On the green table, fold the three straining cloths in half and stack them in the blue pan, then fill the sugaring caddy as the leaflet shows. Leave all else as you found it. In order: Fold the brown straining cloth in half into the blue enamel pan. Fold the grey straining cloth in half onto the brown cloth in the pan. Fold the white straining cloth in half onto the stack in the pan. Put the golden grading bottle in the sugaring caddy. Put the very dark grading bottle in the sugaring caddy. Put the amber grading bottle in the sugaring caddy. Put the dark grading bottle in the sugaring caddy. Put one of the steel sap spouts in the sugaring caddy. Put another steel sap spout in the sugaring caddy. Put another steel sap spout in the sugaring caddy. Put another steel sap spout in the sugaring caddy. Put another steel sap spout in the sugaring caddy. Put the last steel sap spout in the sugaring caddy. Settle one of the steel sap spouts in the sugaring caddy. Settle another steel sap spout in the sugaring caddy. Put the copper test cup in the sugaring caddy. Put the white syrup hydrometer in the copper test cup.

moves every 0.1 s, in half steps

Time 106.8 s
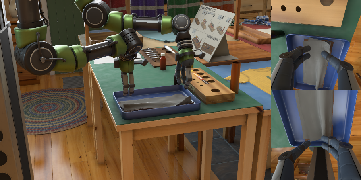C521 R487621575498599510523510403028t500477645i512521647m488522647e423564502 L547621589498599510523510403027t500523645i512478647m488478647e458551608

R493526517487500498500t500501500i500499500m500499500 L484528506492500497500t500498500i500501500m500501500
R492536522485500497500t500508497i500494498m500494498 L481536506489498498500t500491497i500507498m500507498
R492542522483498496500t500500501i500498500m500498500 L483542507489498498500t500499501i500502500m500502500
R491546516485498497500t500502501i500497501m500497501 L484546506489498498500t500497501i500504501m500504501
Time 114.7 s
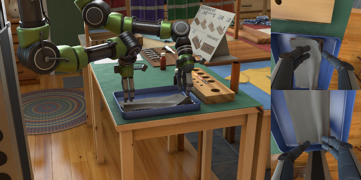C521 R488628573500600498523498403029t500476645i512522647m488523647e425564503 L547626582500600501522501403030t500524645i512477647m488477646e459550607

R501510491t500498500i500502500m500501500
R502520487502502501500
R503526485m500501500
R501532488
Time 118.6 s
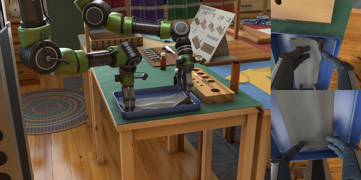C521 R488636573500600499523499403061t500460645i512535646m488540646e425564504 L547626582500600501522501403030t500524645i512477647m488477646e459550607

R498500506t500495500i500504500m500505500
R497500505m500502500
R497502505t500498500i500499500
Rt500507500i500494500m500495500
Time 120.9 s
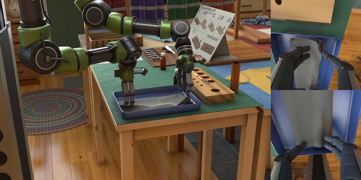C521 R488631574500600499523499403047t500467646i512532647m488531647e425564504 L547626582500600501523501403030t500524645i512477647m488477646e459550607

R497478501t500499500i500501500m500502500
R497480501t500499500
R497482501m500501500
R500486500
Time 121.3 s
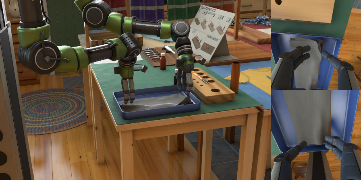C521 R488628574500600499523499403049t500467645i512532647m488533647e425564503 L547626582500600501522501403030t500524645i512477647m488477646e459550607

R500490500
hold
hold
hold
L498500506i500501500
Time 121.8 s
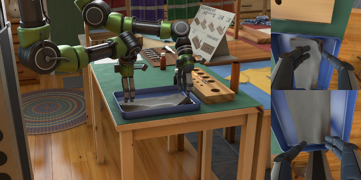C521 R488627574500600499522499403049t500466645i512532647m488533647e425564503 L547626582500600501522501403030t500524645i512477647m488477646e459550607

L497502515t500495499i500504499m500504499
L496506524t500497500i500504500m500503500
L494508530502498501500t500494499i500505499m500504499
L494512530t500487495i500511497m500511497
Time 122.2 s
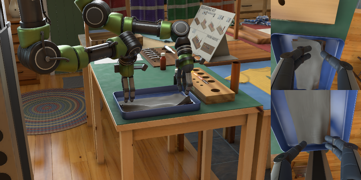C521 R488627574500600499523499403049t500466645i512532647m488533647e425564503 L547627584500600501523501403023t500520645i512481646m488480646e459551608

L493514527t500496500i500504500m500504500
L495518525t500499502m500502501
L495520521t500502502i500500501m500499501
L495526518t500491497i500508498m500507498
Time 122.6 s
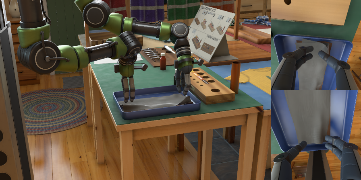C521 R488627574500600499523499403049t500466645i512532647m488533647e425564503 L546629589499600502523502403014t500516645i512485646m488485646e459551609

L495528514500500500500t500498500i500501500m500501500
L495526507t500493497i500505498m500505498
L498520499t500505503i500496502m500498502
L500512486t500505502
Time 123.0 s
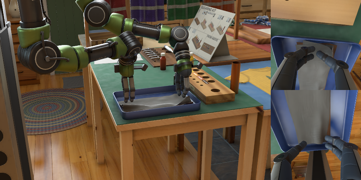C521 R488627574500600499523499403049t500466645i512532647m488533647e425564503 L546633590499600502523502403004t500510643i512489645m488488645e460550610

L504506473
L507502466
L507500461
L508500460
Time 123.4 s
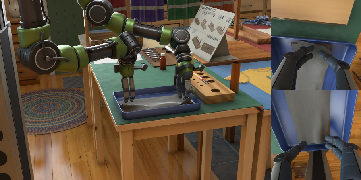C521 R488627574500600499523499403049t500466645i512532647m488533647e425564503 L547634587499600502523502403012t500515645i512486647m488486647e462549608

L508500460
L508498460
L510498458
L506498460
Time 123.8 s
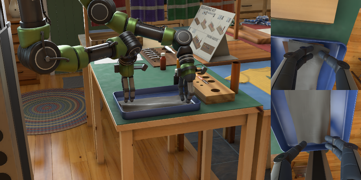C521 R488627574500600499523499403049t500466645i512532647m488533647e425564503 L548635580499600502523502403013t500516645i512486647m488486647e465547606

L507498461
L506498467
L504498473
L501494481
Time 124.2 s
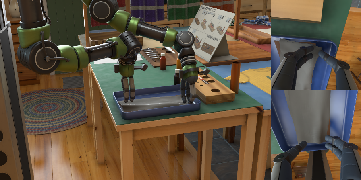C521 R488627574500600499523499403049t500466645i512532647m488533647e425564503 L550635574499600502523502403013t500516645i512486647m488486647e467545603

L502488487
L500478493
L499470497
L498466503
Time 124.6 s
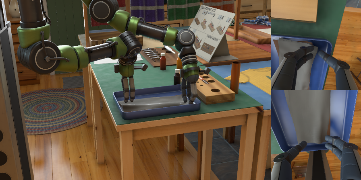C521 R488627574500600499523499403049t500466645i512532647m488533647e425564503 L550632573499600502523502403013t500516645i512486647m488486647e467545603

L495466507
L494470513
L490472518
L492474522
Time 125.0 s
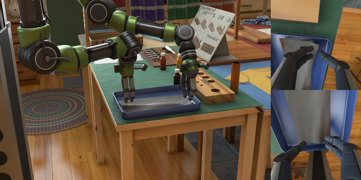C521 R488627574500600499523499403049t500466645i512532647m488533647e425564503 L550628574500600502523502403013t500516645i512486647m488486647e464547604

L490480525
L492484522
L493488517
L495492511
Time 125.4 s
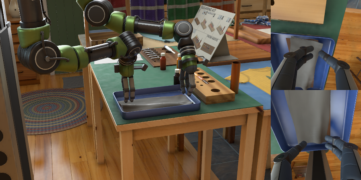C521 R488627574500600499523499403049t500466645i512532647m488533647e425564503 L549625577500600502523502403013t500516645i512486647m488486647e461549605

hold
hold
hold
hold
R492492512m500499500 L491494516t500503500i500497500m500496500
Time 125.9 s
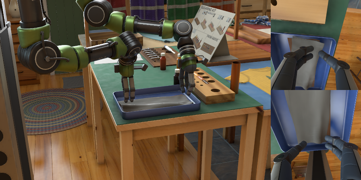C521 R488627574500600499523499403049t500466645i512532647m488533647e425564503 L548625578499600502523502403013t500516645i512486647m488486647e461549605

R486484524m500499500 L483490535t500504500i500496500
R478474543t500505499i500496499m500497499 L474486559t500509500i500491500m500491500
R470470557t500503500i500497500m500497500 L465482578t500503500i500496500m500497500
R468472568t500507498i500494499m500495499 L459486591t500509500i500490500m500490500
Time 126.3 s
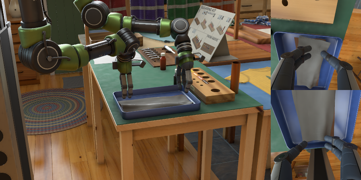C521 R485624579500600499523499403044t500469645i512530646m488531646e426564504 L546623585499600502523502403026t500522646i512479647m488480647e457552608

R466480571t500501501i500499501m500498501 L459490595t500508500i500492500m500492500
R466490571500498500500t500506499i500496500m500496500 L457496597
R464498570t500498501i500501501m500501501 L459502595m500496500
R467504565i500501500m500501500 L460506589
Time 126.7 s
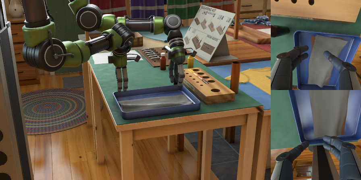C521 R481622590500600499523499403037t500473645i512527646m488527646e429564508 L540622600500600501523501403041t500530646i512472647m488472647e450555614

R469508559 L463508582
R477510547 L470508564
R482510536 L478508550
R488506521 L487504530
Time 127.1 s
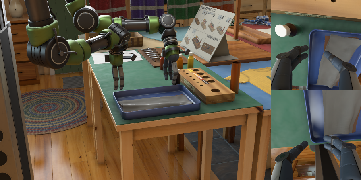C521 R477624598500600498523498403042t500470645i512529647m488529647e431563512 L535623610500600501523501403042t500530646i512472647m488471647e446557617

hold
R496500502
L497500501
hold
hold
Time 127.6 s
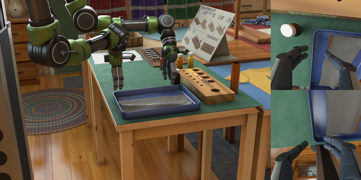C521 R476624600500600499523499403042t500470645i512529647m488529647e431563513 L534624613499600502523502403042t500530646i512471647m488471647e445557617

hold
hold
B500503500
B499509500
B498516500
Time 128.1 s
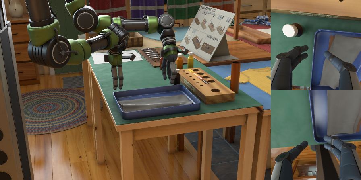C521 R476624602500600499523499403042t500470645i512529647m488529647e431563514 L534624615499600502523502403042t500530646i512471647m488471647e445557619

B497523500
B496530500
B496536500
B495541500
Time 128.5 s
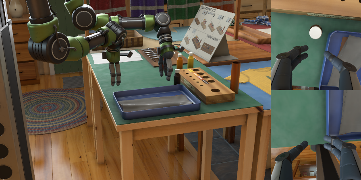C521 R473624614500600499523499403042t500470645i512529647m488529647e428563525 L531624628499600502523502403042t500530646i512471647m488471647e442557630

B495546500
B494552500
B493557500
B492560500
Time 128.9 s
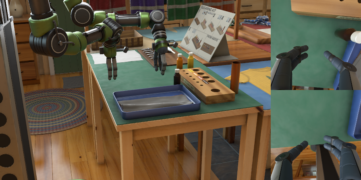C521 R468624636500600499523499403042t500470645i512529647m488529647e423563545 L526624649499600502523502403042t500530646i512471647m488471647e437557650

B492563500
B492567501
B492569501
B492571500
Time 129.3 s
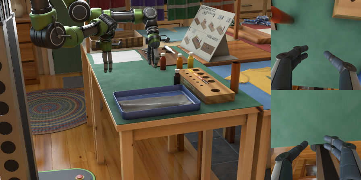C521 R461624663500600499524499403042t500470645i512529647m488529647e416563572 L519624676499600502524502403042t500530646i512471647m488471647e431557677

B492571500
B491572500
B491571500
B491571500
